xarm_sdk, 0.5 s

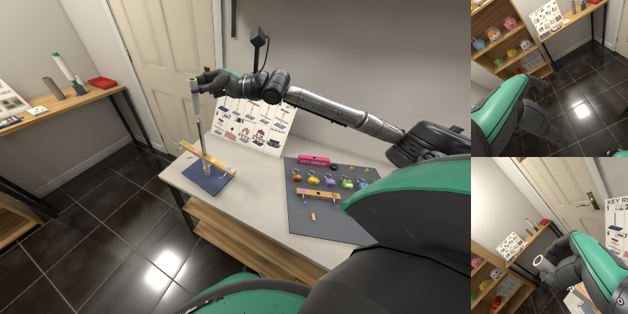R 553 -129 1198, 28 93 -25, 96 -29 0, 19, tips 15 28 124, 23 62 125, 7 61 125, -10 43 56, -22 42 51. L 253 463 1276, 11 -17 -98, -82 -57 1, 96, tips 15 12 123, 21 -106 124, 4 -106 125, -13 -107 122, -28 -104 102. Base. Head -25 43. Camera 98 -35 1379, 63 -31 -71, -42 -91 2
right.set_servo_cartesian([552.6, -129.1, 1198.2, -179.0, -75.6, 71.9])
right.set_gripper_position(167)
right.move_thumb(15.0, 28.0, 124.4)
right.move_index(23.0, 62.5, 125.2)
right.move_middle(6.9, 61.2, 125.1)
right.move_ring(-10.0, 43.2, 55.7)
right.move_little(-22.0, 42.3, 50.8)
left.set_servo_cartesian([252.6, 462.8, 1276.3, 179.6, -11.6, -55.1])
left.set_gripper_position(850)
left.move_thumb(15.0, 12.0, 123.1)
left.move_index(21.1, -105.7, 124.2)
left.move_middle(4.0, -106.2, 125.3)
left.move_ring(-12.6, -106.9, 121.5)
left.move_little(-28.1, -104.4, 102.2)
base.move(0.0, 0.0, 0.0)
head.move(-24.9, 42.8)

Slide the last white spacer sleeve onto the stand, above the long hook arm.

right.set_servo_cartesian([549.6, -129.1, 1180.6, -180.3, -74.6, 73.7])
right.set_gripper_position(35)
right.move_thumb(16.3, 43.9, 120.0)
right.move_index(22.8, 54.4, 122.8)
right.move_middle(6.0, 53.0, 121.8)
right.move_ring(-10.3, 42.6, 55.9)
right.move_little(-21.4, 41.8, 51.2)
head.move(-25.0, 42.7)
